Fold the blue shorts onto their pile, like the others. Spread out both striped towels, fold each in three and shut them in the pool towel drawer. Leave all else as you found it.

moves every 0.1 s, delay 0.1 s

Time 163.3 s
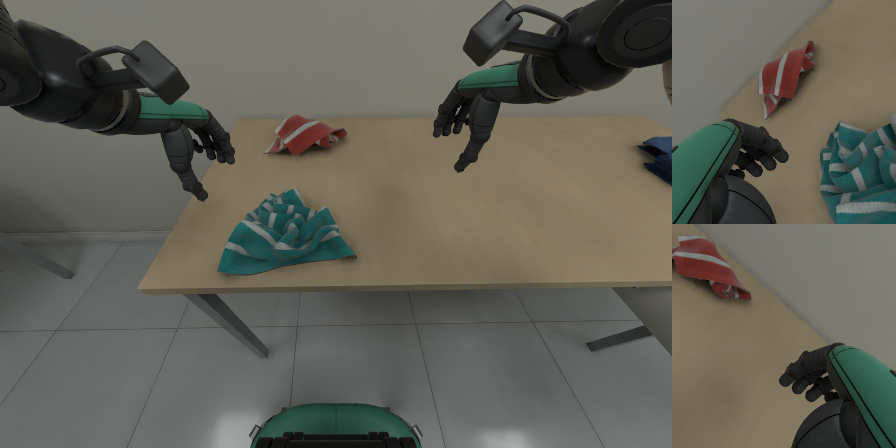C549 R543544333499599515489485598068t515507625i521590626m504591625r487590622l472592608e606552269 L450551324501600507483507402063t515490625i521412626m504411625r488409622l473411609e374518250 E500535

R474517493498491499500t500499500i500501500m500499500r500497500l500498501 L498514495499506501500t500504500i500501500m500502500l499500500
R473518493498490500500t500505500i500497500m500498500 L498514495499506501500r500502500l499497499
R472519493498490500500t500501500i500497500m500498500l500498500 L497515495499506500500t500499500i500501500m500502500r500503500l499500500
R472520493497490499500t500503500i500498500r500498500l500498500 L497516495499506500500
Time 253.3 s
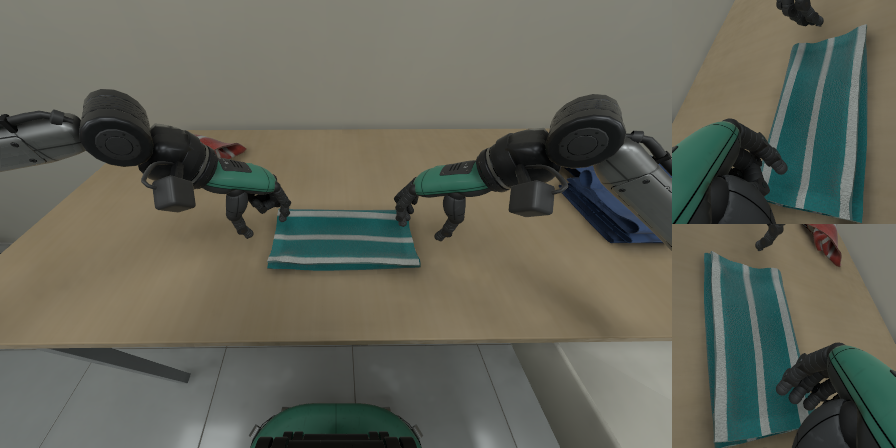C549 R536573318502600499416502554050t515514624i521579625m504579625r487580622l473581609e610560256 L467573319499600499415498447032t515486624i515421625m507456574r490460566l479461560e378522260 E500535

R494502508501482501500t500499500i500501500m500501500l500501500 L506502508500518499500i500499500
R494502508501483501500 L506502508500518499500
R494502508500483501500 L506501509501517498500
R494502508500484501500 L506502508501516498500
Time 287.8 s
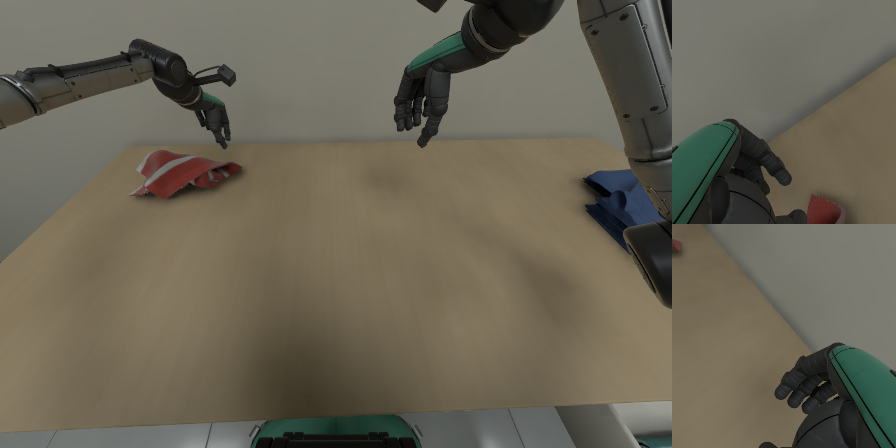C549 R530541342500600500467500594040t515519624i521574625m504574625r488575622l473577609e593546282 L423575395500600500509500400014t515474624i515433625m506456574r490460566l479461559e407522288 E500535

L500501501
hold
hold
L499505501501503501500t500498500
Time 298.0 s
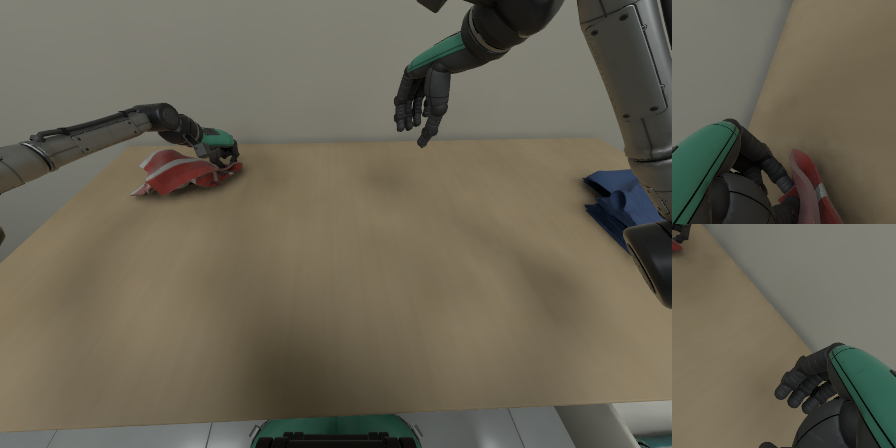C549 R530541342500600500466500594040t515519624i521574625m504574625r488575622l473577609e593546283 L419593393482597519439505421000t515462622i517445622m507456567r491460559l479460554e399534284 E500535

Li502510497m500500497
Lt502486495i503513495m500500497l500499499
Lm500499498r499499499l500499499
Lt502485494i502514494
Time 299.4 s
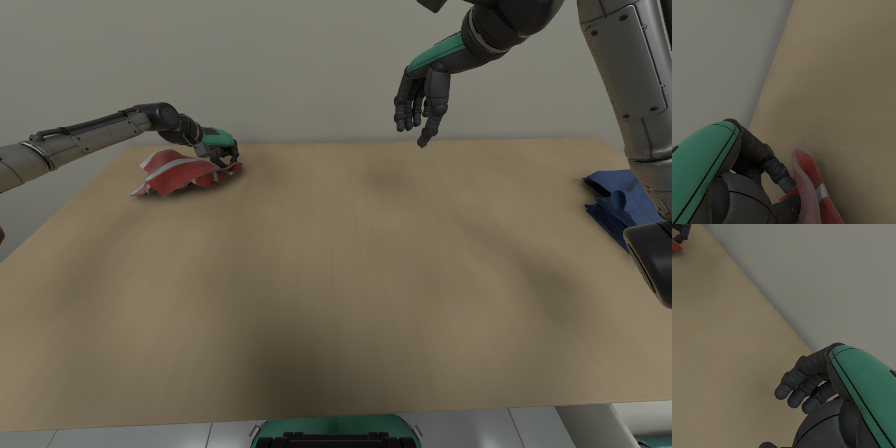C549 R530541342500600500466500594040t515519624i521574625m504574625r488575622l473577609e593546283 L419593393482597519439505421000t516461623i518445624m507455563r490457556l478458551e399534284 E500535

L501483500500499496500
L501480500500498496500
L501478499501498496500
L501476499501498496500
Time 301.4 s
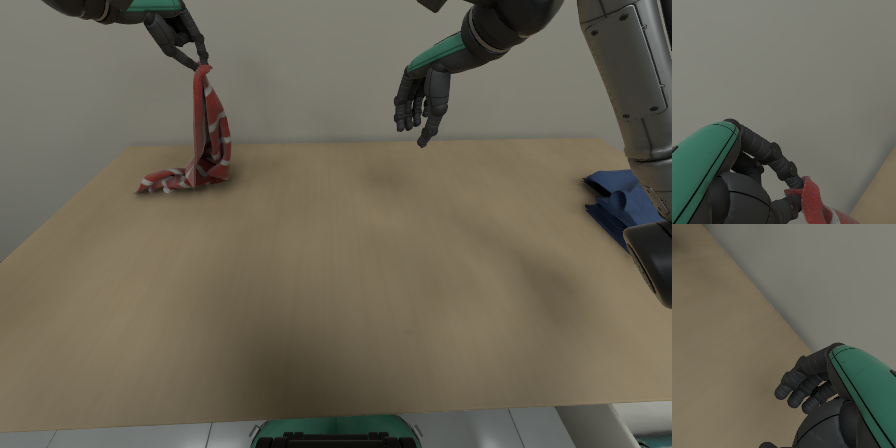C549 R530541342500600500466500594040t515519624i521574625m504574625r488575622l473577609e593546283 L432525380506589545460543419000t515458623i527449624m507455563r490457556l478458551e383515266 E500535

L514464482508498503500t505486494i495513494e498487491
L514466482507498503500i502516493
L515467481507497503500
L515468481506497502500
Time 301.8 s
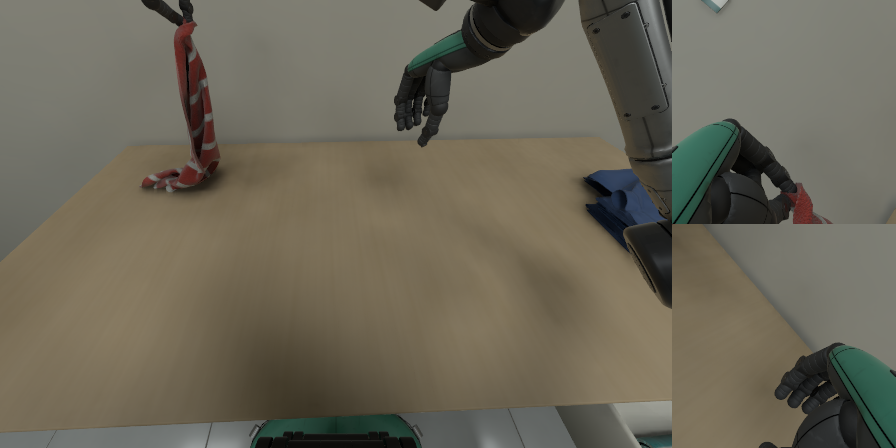C549 R530541341500600500466500594040t515519624i521574625m504574625r488575622l473577609e593546283 L437510373501583555461551423000t507456621i517448624m507455563r490457556l478458551e382510262 E500535

L515469481506498501500t510485495i503517492
L516471480505499500500
L517473478505498499500
L519474475505498499500t508485494
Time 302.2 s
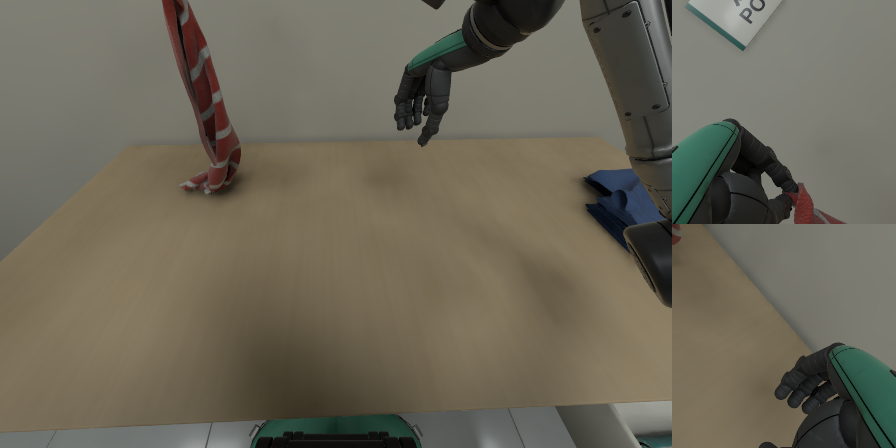C549 R530540341500600500466500594040t515519624i521574625m504574625r488575622l473577609e593546283 L444496365497578562463557427000t509456622i519448624m507455563r490457556l478458551e382507260 E500535

L520476473504498499500i500517492
L521476473504499498500e503487496
L521477473504499498500
L520477474503498499500
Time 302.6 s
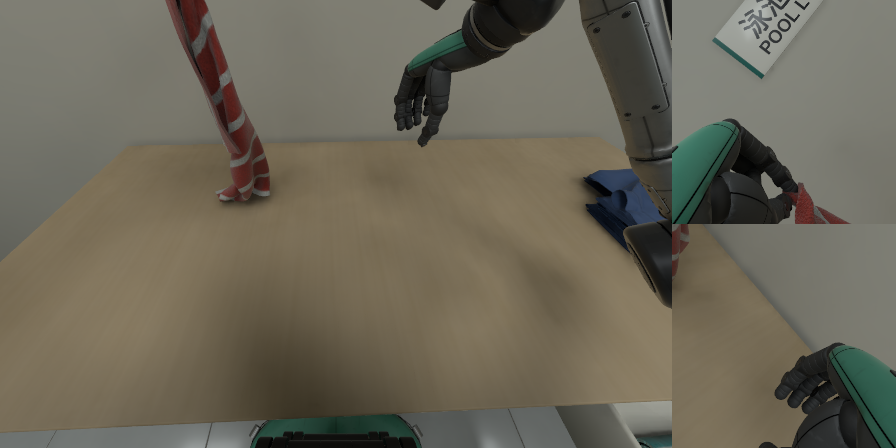C549 R530541342500600500466500594040t515519624i521574625m504574625r488575622l473577609e593546282 L453485353497573568466564430000t508456622i518448624m507455563r490457556l478458551e383502259 E500535

L518479476503498499500
L516478480503499499500
L513479483503500500500
L510478486502500500500
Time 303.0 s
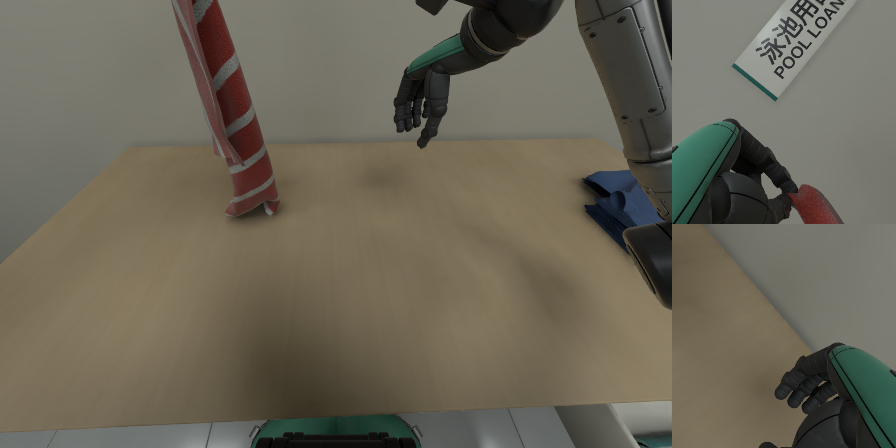C549 R530541342500600500467500594040t515519624i521574625m504574625r488575622l473577609e593547283 L460477345497570571469567432000t508456622i518448624m507455563r490457556l478458551e385498259 E500535

L508478488502500500500
L507477489503500500500e507488498
L507476490503500500500e507488497
L506477491502500500500
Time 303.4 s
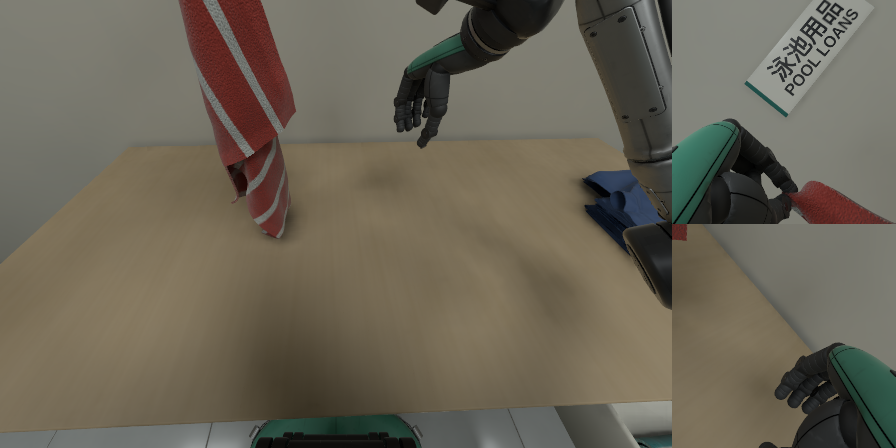C549 R530541342500600500467500594040t515519624i521574625m504574625r488575622l473577609e593547283 L463468340497568574469569435000t508456622i518448624m507455563r490457556l478458551e388493259 E500535

L506477491502500500500
L505480493502500500500e507496507
L504483494502500500500e507498508
L502487496e505497504
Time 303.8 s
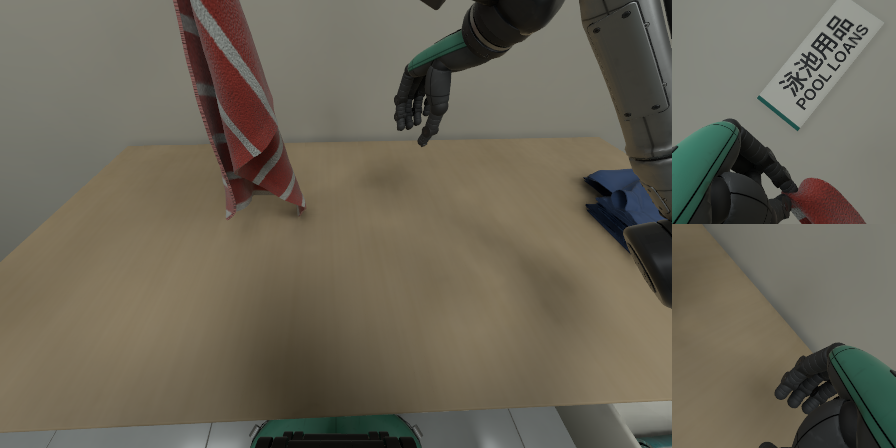C549 R530541341500600500466500594040t515519624i521574625m504574625r488575622l473577609e593546283 L466458336497565576469571437000t508456622i518448624m507455563r490457556l478458551e391489260 E500535

L502490497501500500500e504496500
L501493498501500500500
hold
hold
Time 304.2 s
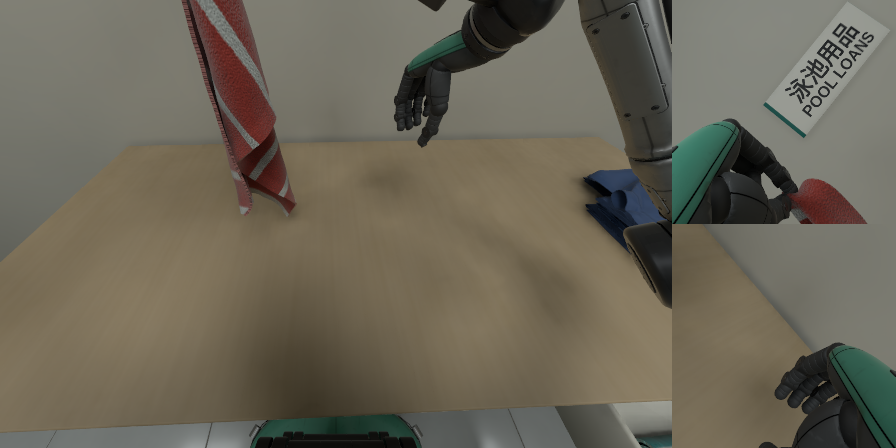C549 R530541341500600500467500594040t515519624i521574625m504574625r488575622l473577609e593546283 L467453335497564576469572438000t508456622i518448624m507455563r490457556l478458551e393488260 E500535

L500500500
hold
hold
hold
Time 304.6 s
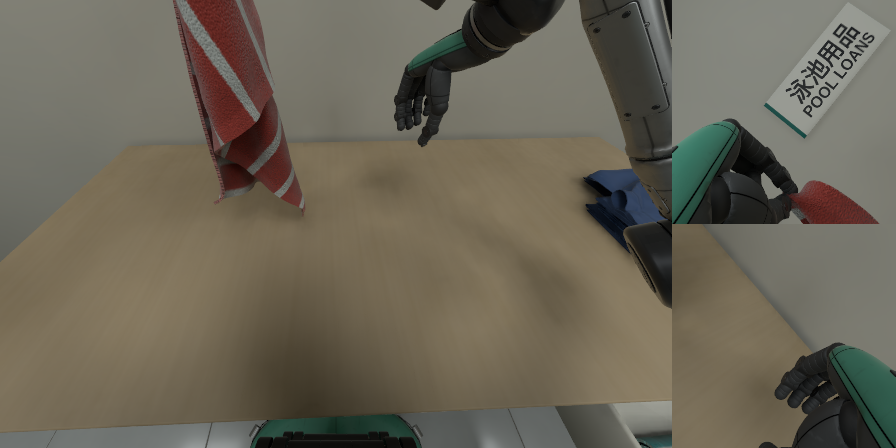C549 R530541341500600500466500594040t515519624i521574625m504574625r488575622l473577609e593546283 L467453335497564577469572438000t508456622i518448624m507455563r490457556l478458551e393488260 E500535

hold
L500500499
hold
hold
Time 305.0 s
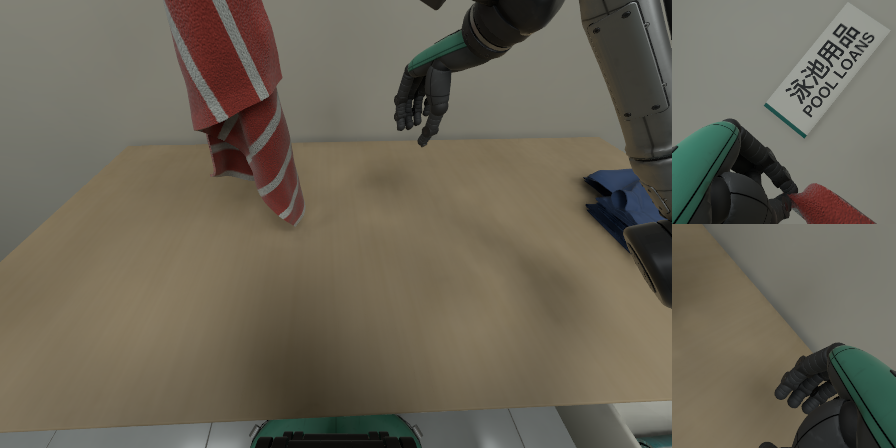C549 R530541341500600500466500594040t515519624i521574625m504574625r488575622l473577609e593546283 L467453335497564577469572438000t508456622i518448624m507455563r490457556l478458551e393488260 E500535

hold
hold
hold
hold
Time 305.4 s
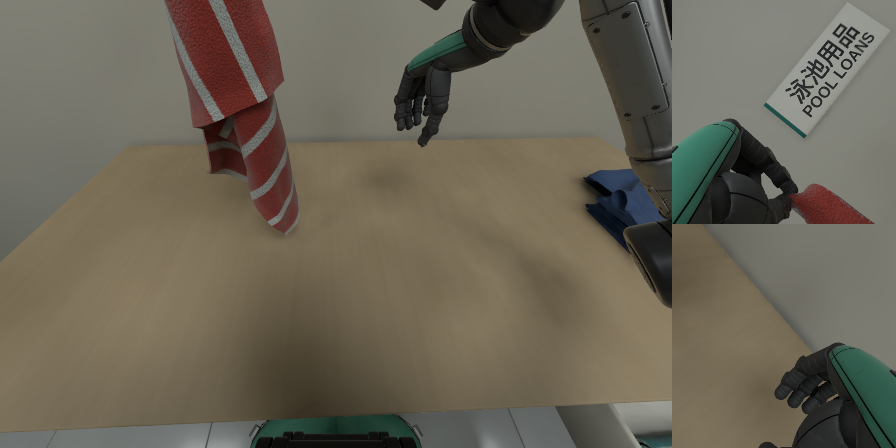C549 R530541341500600500466500594040t515519624i521574625m504574625r488575622l473577609e593546283 L467453335497564577469572438000t508456622i518448624m507455563r490457556l478458551e393488260 E500535

hold
hold
hold
hold
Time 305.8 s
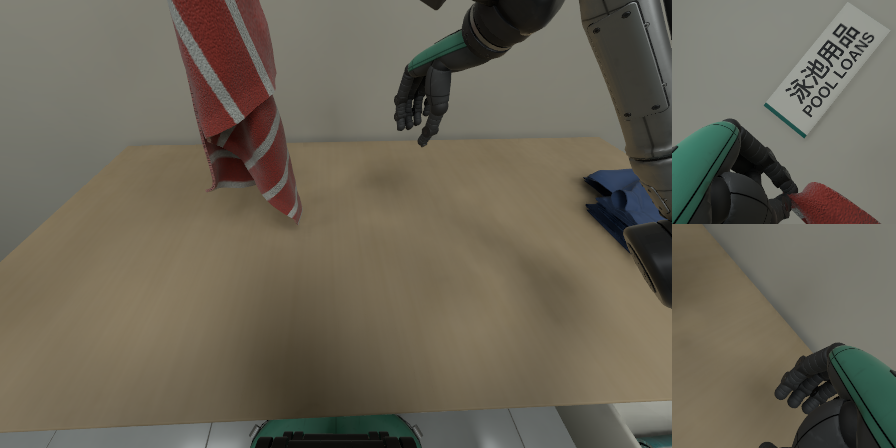C549 R530541341500600500466500594040t515519624i521574625m504574625r488575622l473577609e593546283 L467453335497564577469572438000t508456622i518448624m507455563r490457556l478458551e393488260 E500535

hold
hold
hold
hold
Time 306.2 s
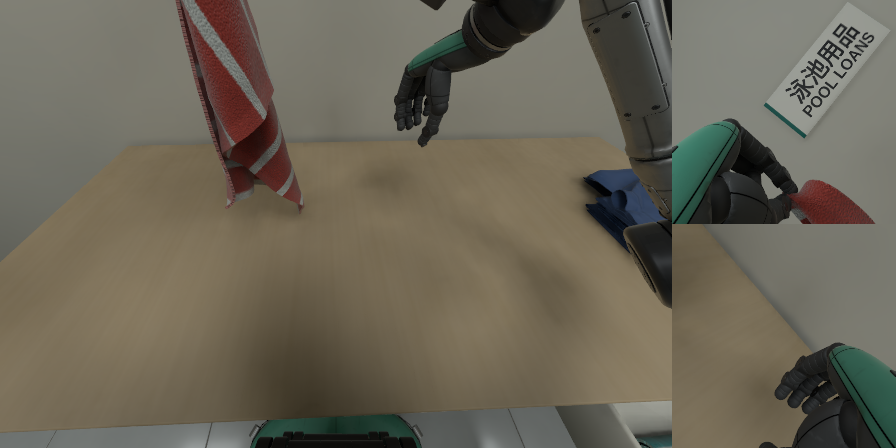C549 R530541341500600500466500594040t515519624i521574625m504574625r488575622l473577609e593546283 L467453335497564577469572438000t508456622i518448624m507455563r490457556l478458551e393488260 E500535

hold
hold
hold
hold
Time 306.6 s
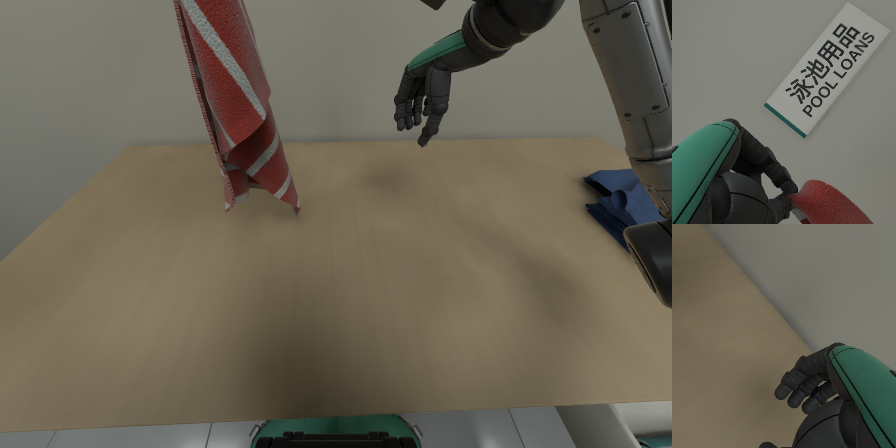C549 R530541341500600500466500594040t515519624i521574625m504574625r488575622l473577609e593546283 L467453335497564577469572438000t508456622i518448624m507455563r490457556l478458551e393488260 E500535

hold
hold
hold
hold
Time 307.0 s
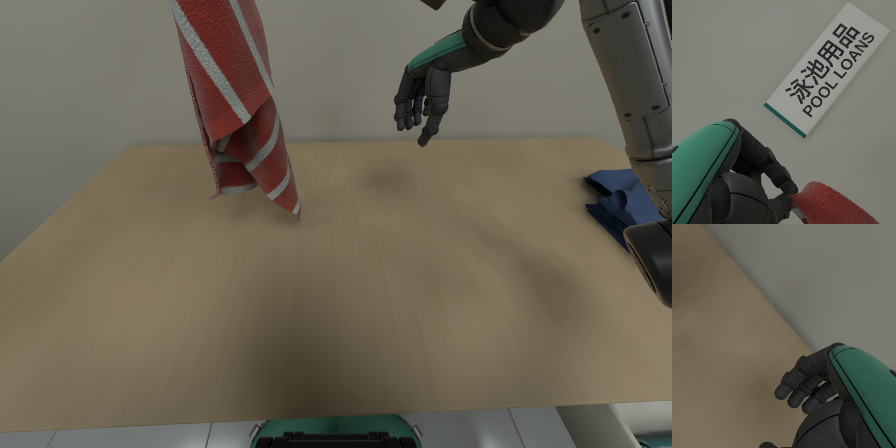C549 R530541341500600500466500594040t515519624i521574625m504574625r488575622l473577609e593546283 L467453335497564577469572438000t508456622i518448624m507455563r490457556l478458551e393488260 E500535

hold
hold
hold
hold
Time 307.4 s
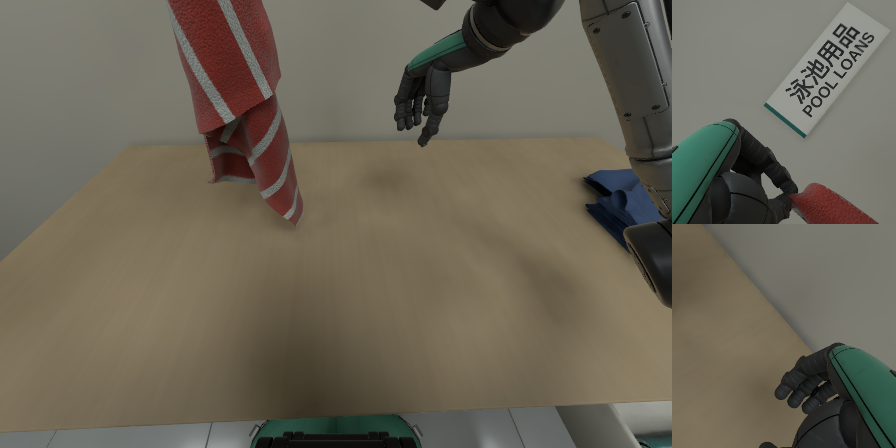C549 R530541341500600500466500594040t515519624i521574625m504574625r488575622l473577609e593546283 L467453335497564577469572438000t508456622i518448624m507455563r490457556l478458551e393488260 E500535

hold
hold
hold
hold
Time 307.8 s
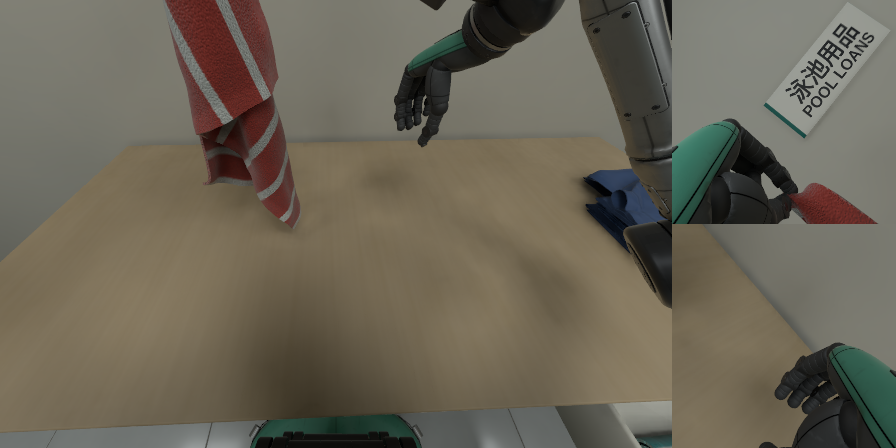C549 R530541341500600500466500594040t515519624i521574625m504574625r488575622l473577609e593546283 L467453335497564577469572438000t508456622i518448624m507455563r490457556l478458551e393488260 E500535

hold
hold
hold
hold
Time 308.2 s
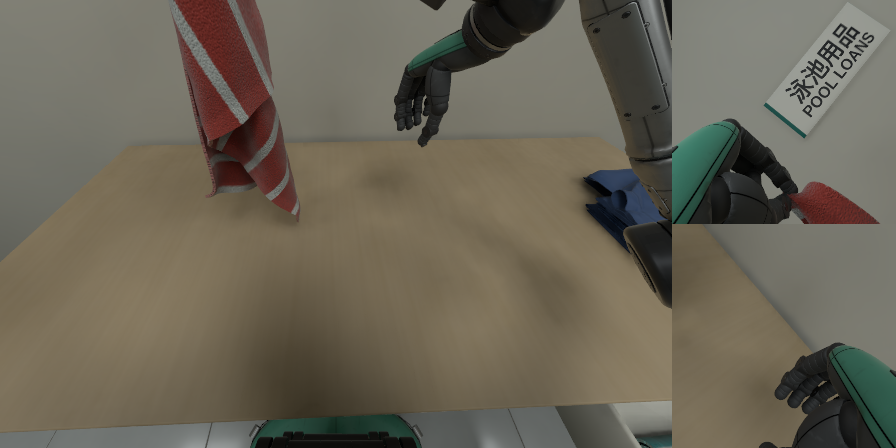C549 R530541341500600500466500594040t515519624i521574625m504574625r488575622l473577609e593546283 L467453335497564577469572438000t508456622i518448624m507455563r490457556l478458551e393488260 E500535

hold
hold
hold
hold
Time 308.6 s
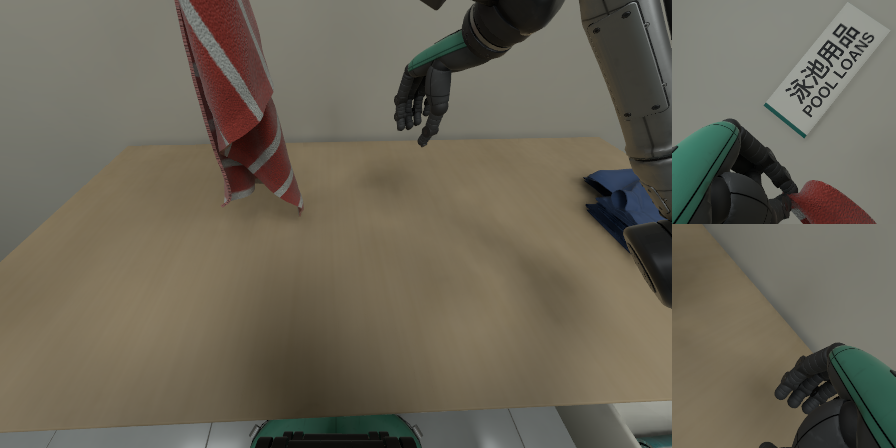C549 R530541341500600500466500594040t515519624i521574625m504574625r488575622l473577609e593546283 L467453335497564577469572438000t508456622i518448624m507455563r490457556l478458551e393488260 E500535

hold
hold
hold
hold
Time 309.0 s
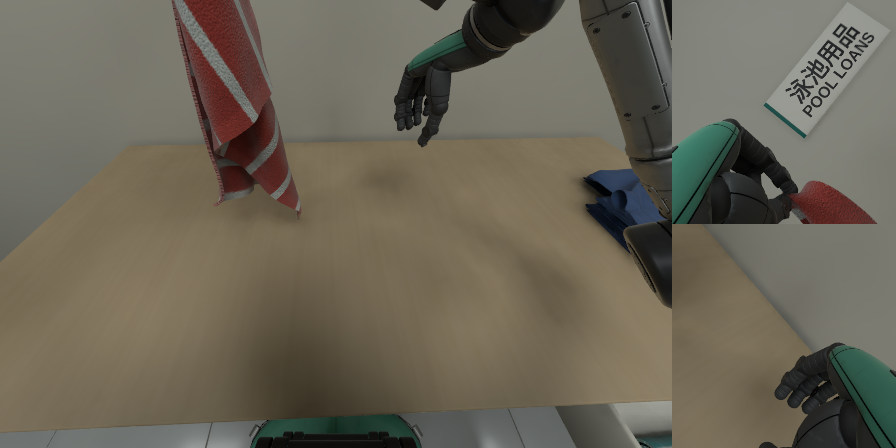C549 R530541341500600500466500594040t515519624i521574625m504574625r488575622l473577609e593546283 L467453335497564577469572438000t508456622i518448624m507455563r490457556l478458551e393488260 E500535

hold
hold
hold
hold
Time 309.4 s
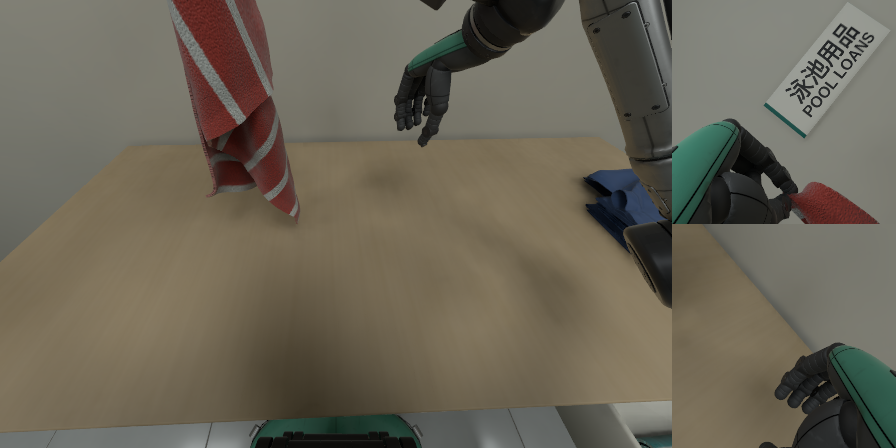C549 R530541341500600500466500594040t515519624i521574625m504574625r488575622l473577609e593546283 L467453335497564577469572438000t508456622i518448624m507455563r490457556l478458551e393488260 E500535

hold
hold
hold
hold
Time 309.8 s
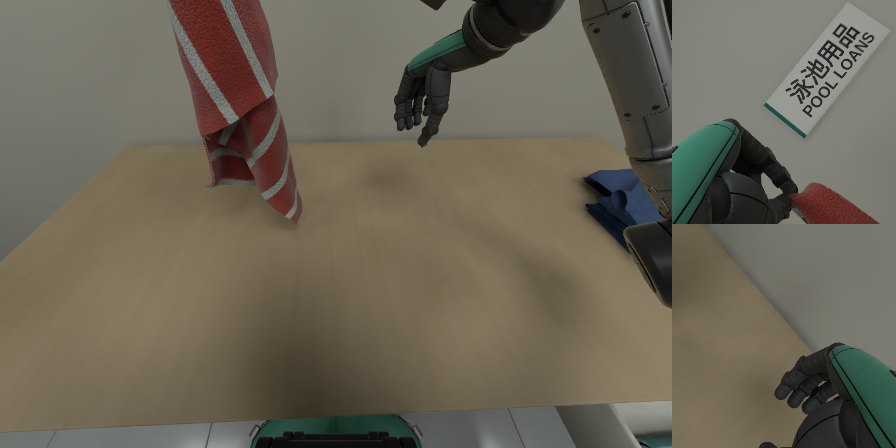C549 R530541341500600500466500594040t515519624i521574625m504574625r488575622l473577609e593546283 L467453335497564577469572438000t508456622i518448624m507455563r490457556l478458551e393488260 E500535

R500498499499500502500 L500500500500503500500
R500496498499500504500i500501500 L499500500499506500500
R499494498498500505500 L498499500499509500500
R499494497498500505500t500499500m500501500l499501500 L498499500499510499500
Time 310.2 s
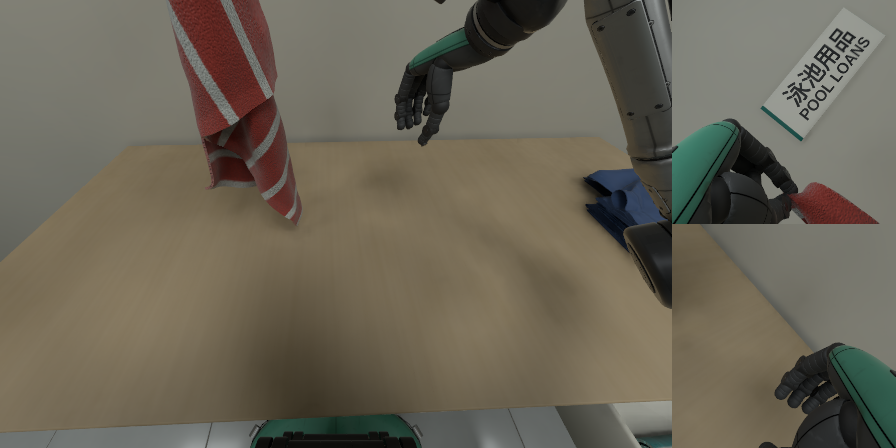C549 R530540341497600499466500594040t515519624i521574625m504574625r488575622l473577609e593547282 L467454335500565576466572439000t508456622i518448624m507455563r490457556l478458551e392489260 E500535

R499493497498501506500 L498499500499511499500
R499493496498501507500r500501500 L498500500499512499500
R498493496497501508500 L499500500499513500500
R497492496497500508500 L498500500499513500500
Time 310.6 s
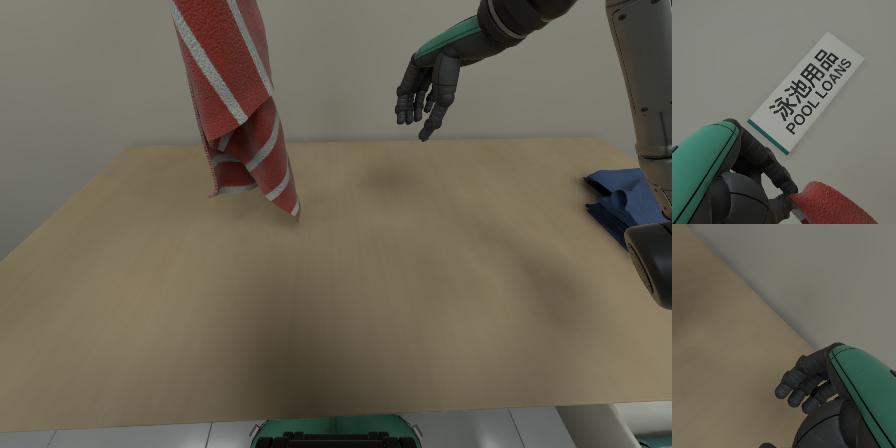C549 R529537340487599496467500595042t515518624i521575625m504575625r488576622l472578609e593548282 L467454335514566574456571445000t508456622i518448624m507455563r490457556l478458551e388495261 E500535

R497492497497500508500 L498500500499514499500
R497491496497501509500i500501500 L498500500499514499500t509484494
R496492495497501509500 L498500500499514500500
R495492495497501509500t500499500m500501500l500501500 L499499500499513500500e498506502
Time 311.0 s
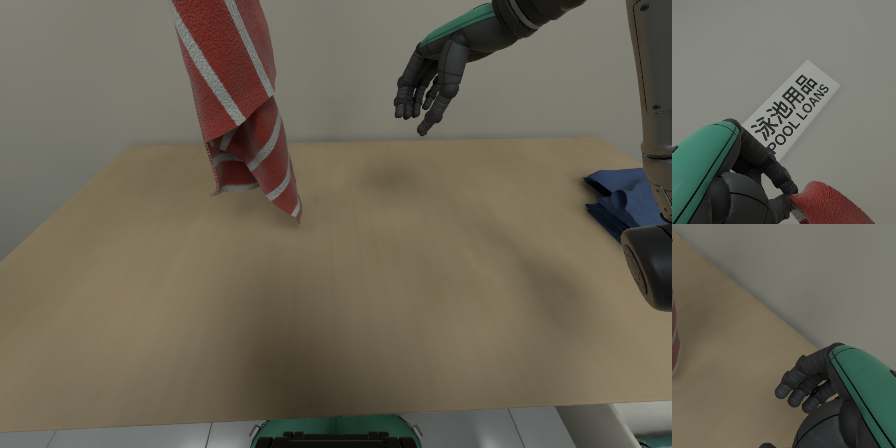C549 R527534338476597492468500595042t515518624i521575625m504575625r488576622l472578609e593548282 L467454335527567569447570453000t508456622i518448624m507455563r490457556l478458551e387498261 E500535

R495492495497501509500 L499500501498513499500i502517492
R495491495497501509500r500501500 L499500501498513499500
R495492495497501509500 L499501501499513500500
R495493496497501509500t500499500i500501500 L499500501499512500500
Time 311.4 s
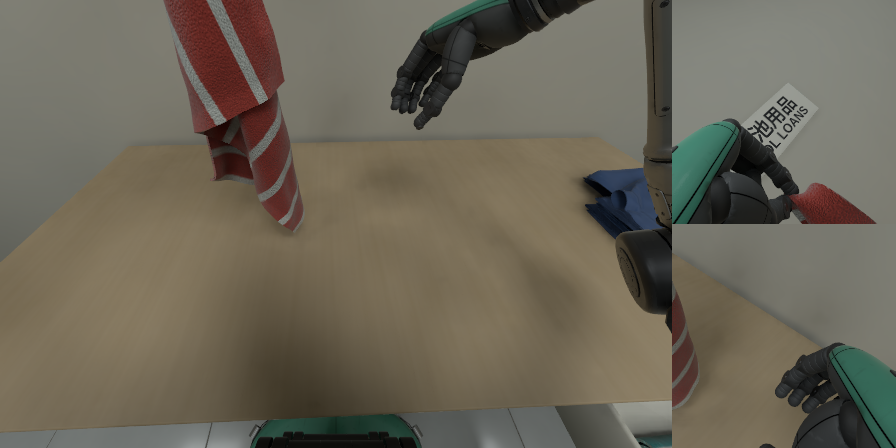C549 R525530336463592489470499595043t515518624i521576625m504576625r488576622l472579610e592550282 L466454335540568561439570462000t508457622i519449624m507455563r490457556l478458551e387501263 E500535

R495493495497501509500 L499500500499511500500
R494493495497500509500m500501500 L499500500499510500500
R494494495497501508500 L499501500499508500500
R494495496497501508500t500499500i500501500r500501500l500501500 L499501500499507499500
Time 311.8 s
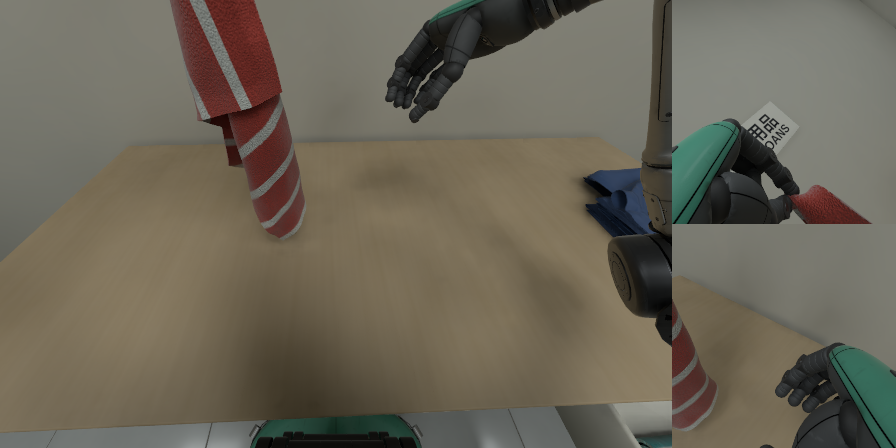C549 R522527334451586485471499596044t515517624i521576625m504576625r488577622l472579610e592553281 L466454335550569553434569472000t508457622i519449624m507455563r490457556l478458551e388503267 E500535

R493495496497501508500 L500502500499506500500
R491495495498501508500m500501500l500501500 L500504501499506500500
R489495494498501507500 L500507500499506500500
R488495494498502508500t500499500i500501500r500501500l500501500 L499510500499505500500
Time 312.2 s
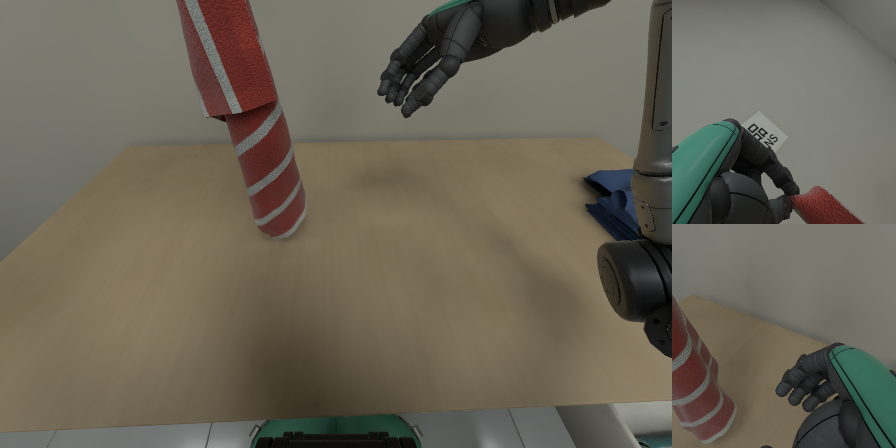C549 R518525332440578483472500596046t515516624i521577625m504578625r488578622l472580610e590556281 L466456335555569546431569478000t508457622i519450624m507455563r490457556l478458551e389505270 E500535

R486495494498502508500 L499512500499504500500e497505500
R485496494498502508500 L500513500500504500500e496506499
R485496494498502508500 L500513500500504501500e497507500
R486497494498502507500t500499500i500501500m500501500r500501500l500501500 L500514500499504501500e497509500
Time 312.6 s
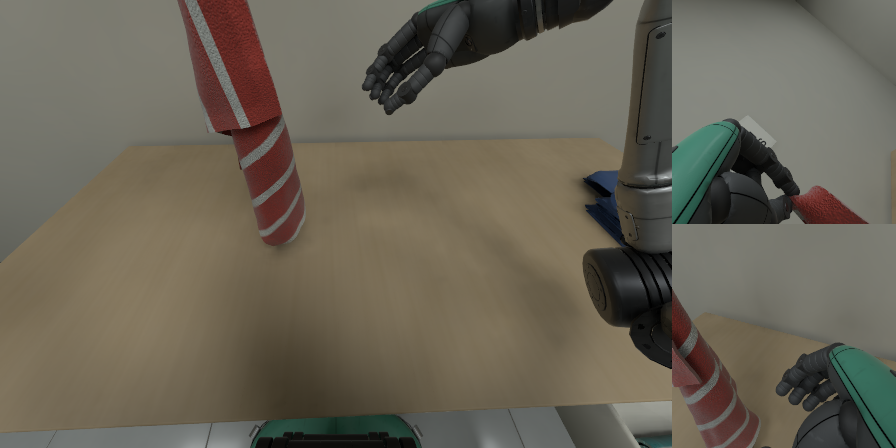C549 R512523330432571483475499597047t515516624i521578625m504578625r488579622l472580610e588558281 L466461335558570542430569481000t508457622i519450624m507455563r490457556l478458551e388508270 E500535

R487497495498501506500 L500514500499504500500e497507500
R488497496498501505500m500501500r500501500 L500512500
R490498496499501505500 L499510500500502500500
R493498497499501504500 L500506499
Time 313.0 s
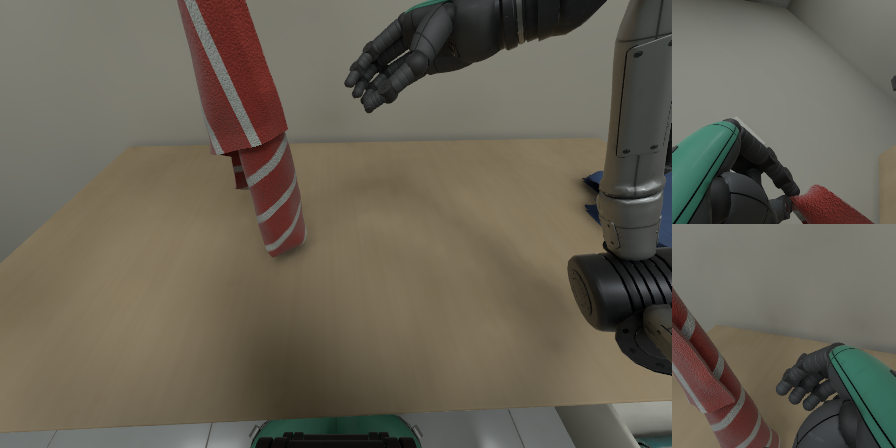C549 R506522328425564482477500597049t514515624i521579625m504579625r488579622l472581610e586561281 L466467335559570539429569484000t508457622i519450624m507455563r490457556l478458551e387511269 E500535

R497499498 L500503499
R499499499
hold
hold
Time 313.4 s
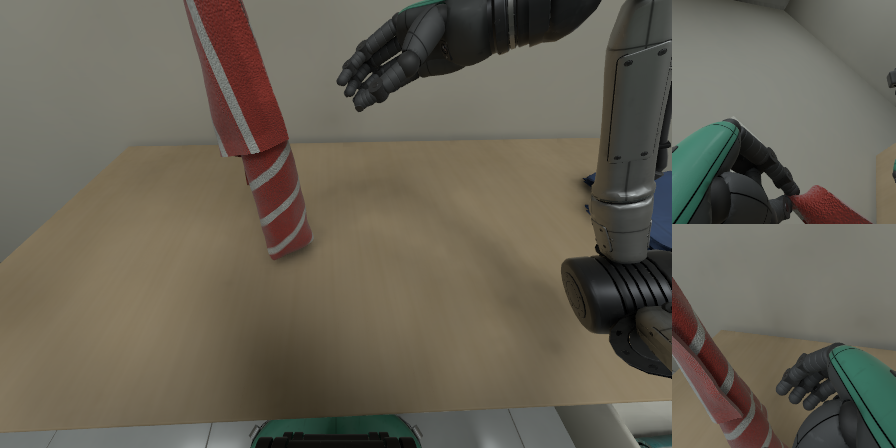C549 R504521327423561482478500598049t514515624i521579625m504579625r488580622l472581610e585562281 L466469335560570538429569485000t508457622i519450624m507455563r490457556l478458551e386512269 E500535

hold
hold
hold
L500500500
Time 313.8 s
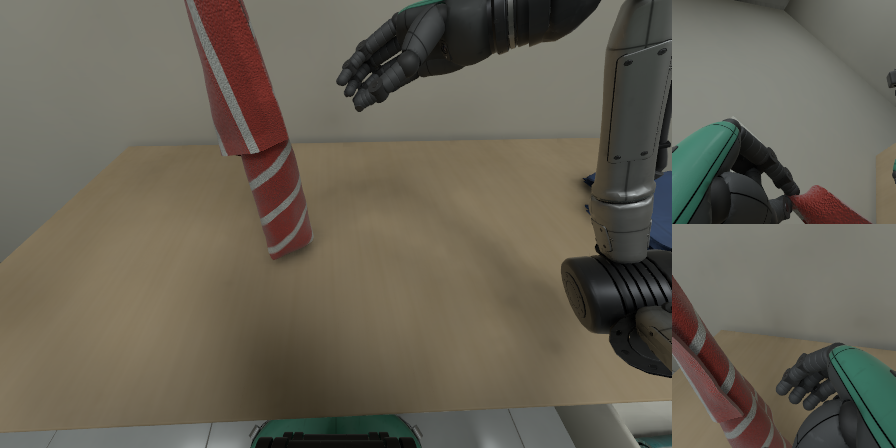C549 R504521327423561482478500598049t514515624i521579625m504579625r488580622l472581610e585562281 L466469335560570538429569485000t508457622i519450624m507455563r490457556l478458551e386512269 E500535

hold
hold
hold
hold
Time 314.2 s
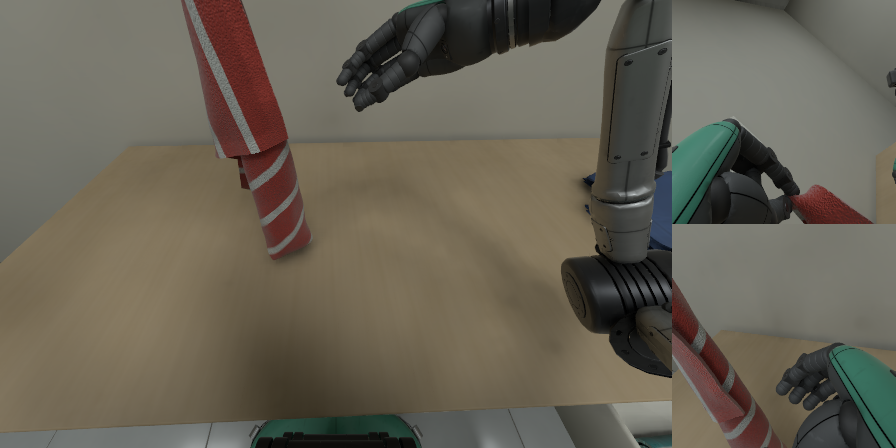C549 R504521327423561482478500598049t514515624i521579625m504579625r488580622l472581610e585562281 L466469335560570538429569485000t508457622i519450624m507455563r490457556l478458551e386512269 E500535

hold
hold
hold
hold
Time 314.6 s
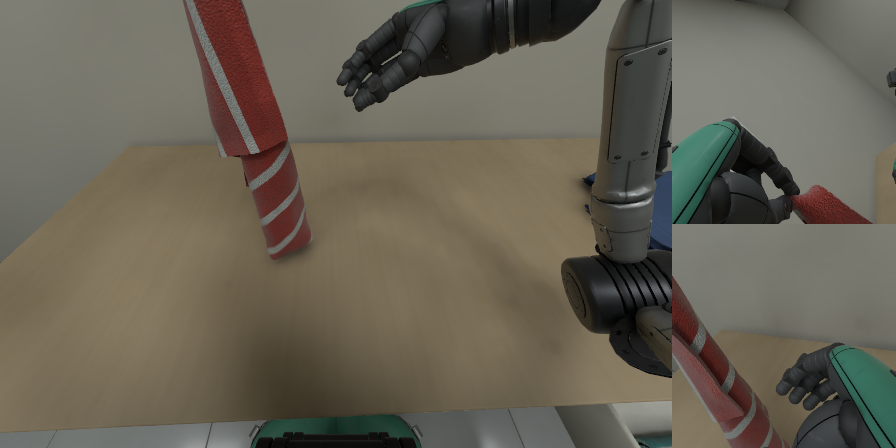C549 R504521327423561482478500598049t514515624i521579625m504579625r488580622l472581610e585562281 L466469335560570538429569485000t508457622i519450624m507455563r490457556l478458551e386512269 E500535

hold
hold
R497505496500503500500 L500498499
R494510491500506499500 L500497499
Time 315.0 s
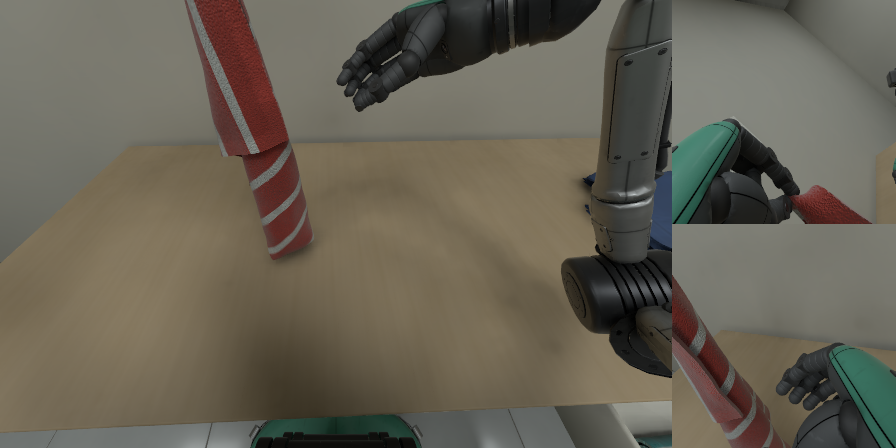C549 R504521327423561482478500598049t514515624i521579625m504579625r488580622l472581610e585562281 L466469335560570538429569485000t508457622i519450624m507455563r490457556l478458551e386512269 E500535

R491515487500508499500 L501495499
R490517486500509499500 L500495500
R488518485500510499500 L500495500
R487518485500510498500 L500495500
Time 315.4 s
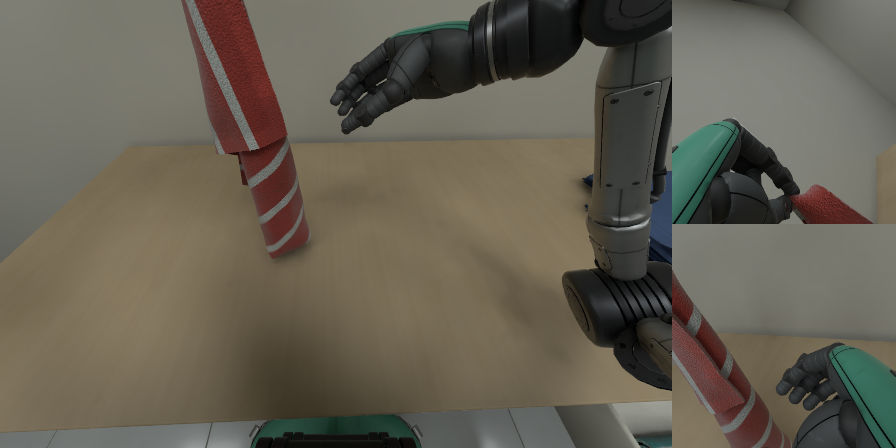C549 R501527323422562491489500599049t514515624i521579625m504579625r488580622l472581610e586566278 L466467335560570538429569485000t508457622i519450624m507455563r490457556l478458551e387511270 E500535

R486517486500509498500 L500494499
R487515488500509498500 L500494499
R486512489500508499500 L500494499
R485510490500507499500 L500494500
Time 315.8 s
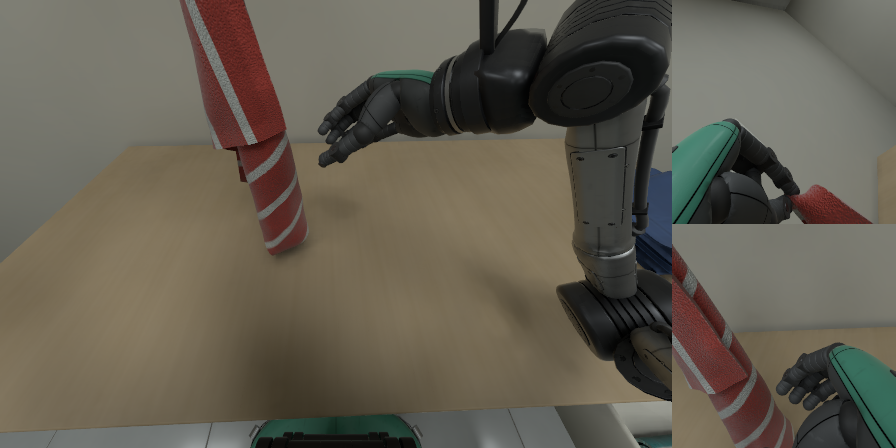C549 R495534318423564502503500600049t514515624i521579625m504579625r488580622l472581610e586568277 L466465335560571538429568485000t508457622i519450624m507455563r490457556l478458551e388510270 E500535

R484509491500507499500 L500494500
R484509492500507498500 L500495500
R484509493500507498500 L500495499
R485507493500506499500 L500495499
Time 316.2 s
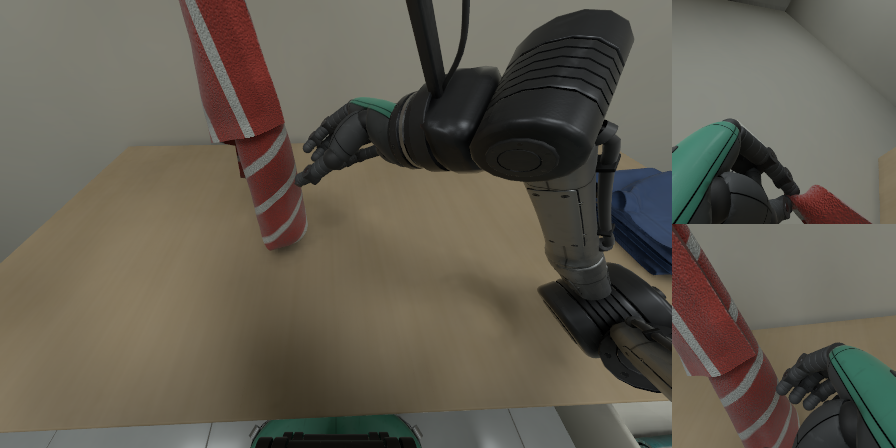C549 R488539314426566512515500599049t514515624i521579625m504579625r488580622l472581610e579569280 L466463335560571538429568485000t508457622i519450624m507455563r490457556l478458551e389509271 E500535

R488505495500504499500 L500495500
R491503497499503499500 L500496500
R495502498
hold
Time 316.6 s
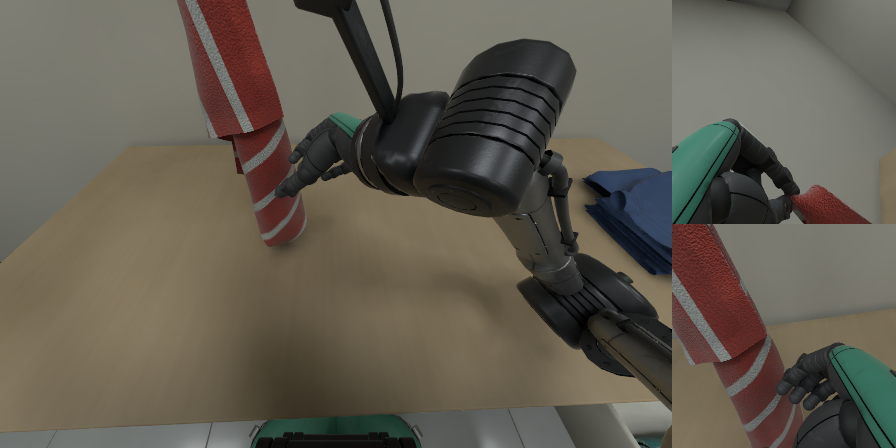C549 R483541313427567516522500598049t514515624i521579625m504579625r488580622l472581610e575568282 L466461335560570538429568485000t508457622i519450624m507455563r490457556l478458551e390508271 E500535

hold
hold
hold
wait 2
R497500503
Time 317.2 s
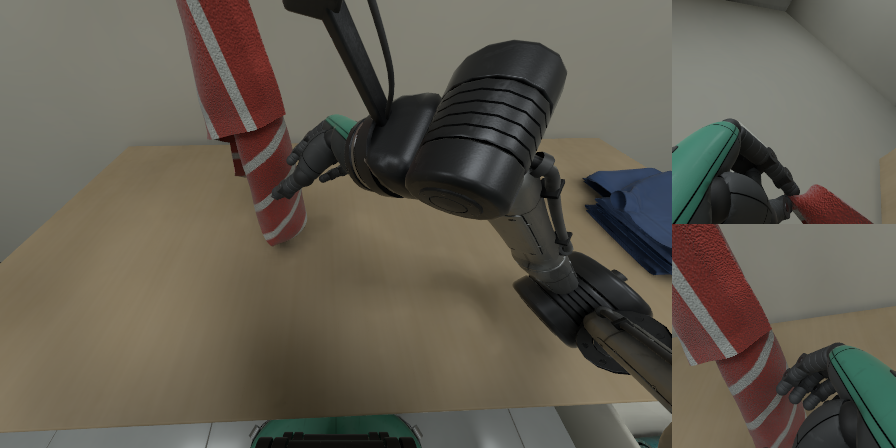C549 R483542313427567516521500598049t514515624i521579625m504579625r488580622l472581610e575569282 L466461335560570538429569485000t508457622i519450624m507455563r490457556l478458551e390508271 E500535

R495500506
R492500508
R491500510
R490500511
